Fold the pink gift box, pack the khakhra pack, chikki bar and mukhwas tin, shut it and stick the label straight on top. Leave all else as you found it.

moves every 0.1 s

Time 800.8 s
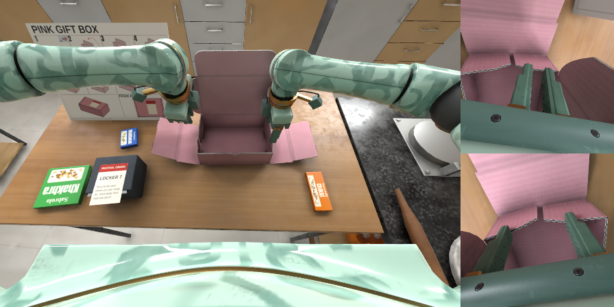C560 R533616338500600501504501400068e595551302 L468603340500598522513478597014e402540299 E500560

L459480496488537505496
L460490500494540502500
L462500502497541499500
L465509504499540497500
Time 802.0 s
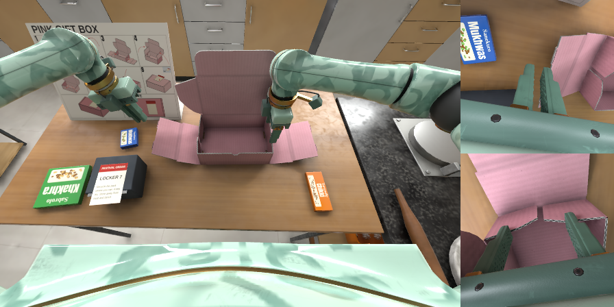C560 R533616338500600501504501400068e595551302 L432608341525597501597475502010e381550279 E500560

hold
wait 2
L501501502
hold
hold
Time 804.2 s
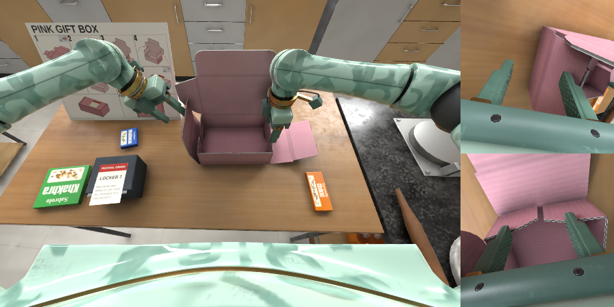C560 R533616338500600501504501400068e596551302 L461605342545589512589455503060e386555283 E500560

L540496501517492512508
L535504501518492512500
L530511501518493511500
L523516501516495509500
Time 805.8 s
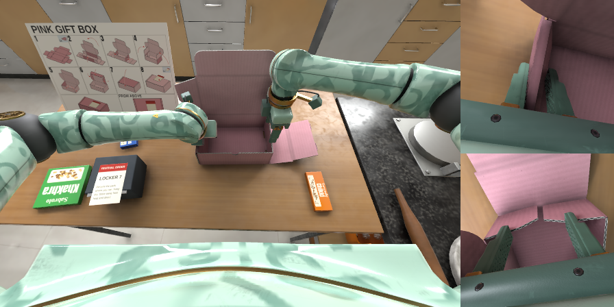C560 R533616338500600501504501400068e595551302 L477627342501586550600498503021e408567295 E500560

L494502501500500502490
L495502501500499503490
L496503501499499503491
L497503501499500502493
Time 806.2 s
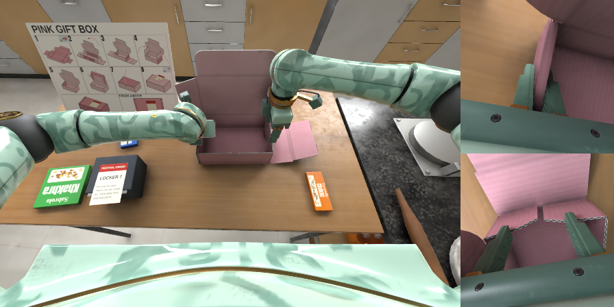C560 R533616338500600501504501400068e596551302 L476626342499586551600499503009e408566294 E500560

L499503501499500502495
L500503501499500501495
hold
L500503501499500500509
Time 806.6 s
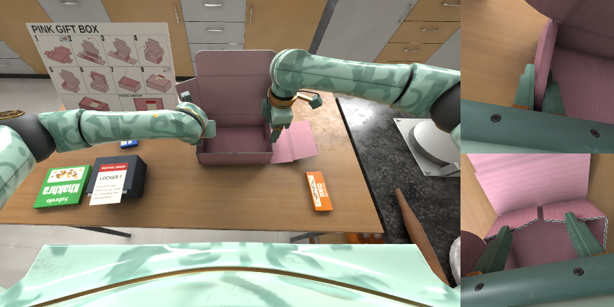C560 R533616338500600501504501400068e595551302 L475626342498586551600500503009e408566295 E500560

L500504501
L500505501
L500507501
L500510501
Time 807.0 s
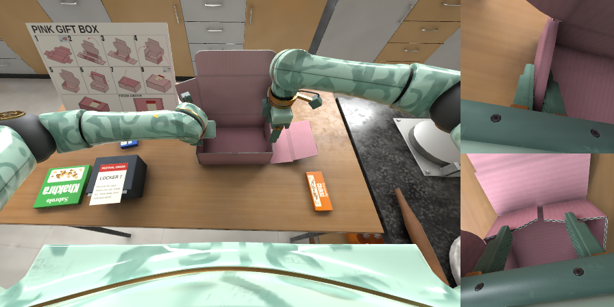C560 R533616338500600501504501400068e595551302 L475627342498586550600500503010e408567295 E500560

L500512501
L500512501
L500514501
L500515502
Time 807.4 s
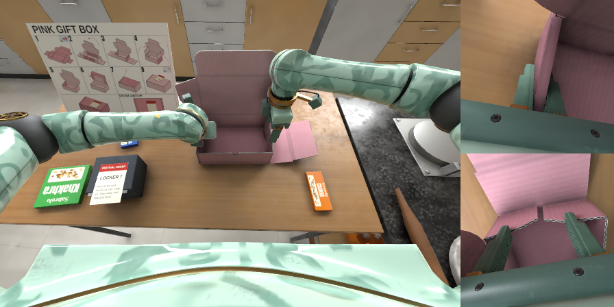C560 R533616338500600501504501400068e595551302 L476629342498588548600500503010e409567295 E500560

hold
L499513503
hold
hold
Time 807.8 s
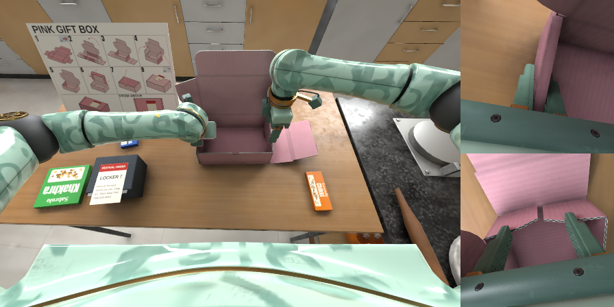C560 R533616338500600501504501400068e595551302 L475629342498588547600500503010e409567295 E500560

L500513504
L500513504504500500510
L500514504504500499506
L500515505
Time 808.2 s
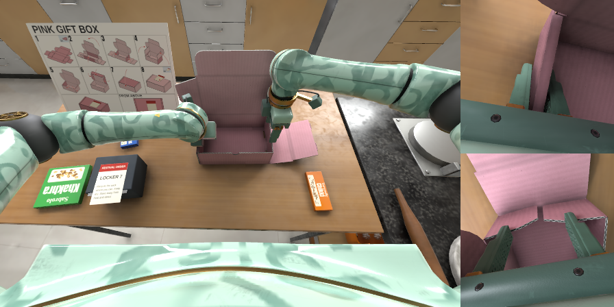C560 R533616338500600501504501400068e595551302 L476630342499589546600499503016e409567295 E500560

hold
L498514505
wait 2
L498509505
R501507499 L498504504
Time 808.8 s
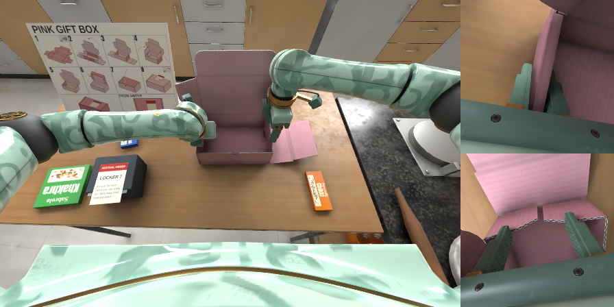C560 R533616338500600501504501400068e595551302 L476630342500589545600499503016e409567295 E500560

R501499499 L498498504
R502490499500500500460 L499494503
R503481504507500500460 L500495503
R507475508512498500460 L500497501
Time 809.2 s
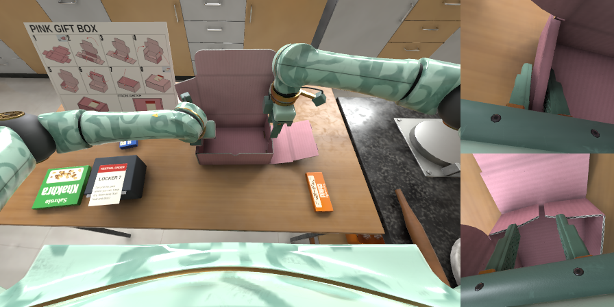C560 R533613337500600503504503400048e597548301 L475628341499588548600500503016e408567294 E500560

R519473508510487500482
R532472506505475498500
R539476503499467497500
R540483500495463497496
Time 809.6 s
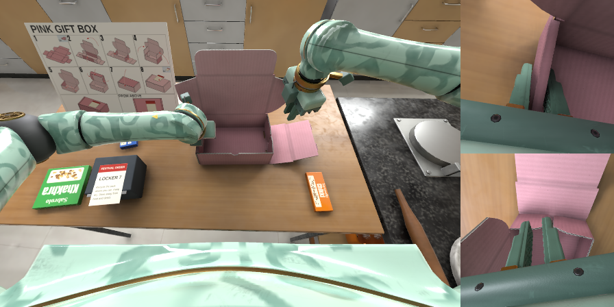C560 R546600341498599513537513408014e608544295 L475628342499587550600499503016e408567294 E500560

R537493501496462499500
R534502502498462502500
R532510503500462505500
R530515505502461507500
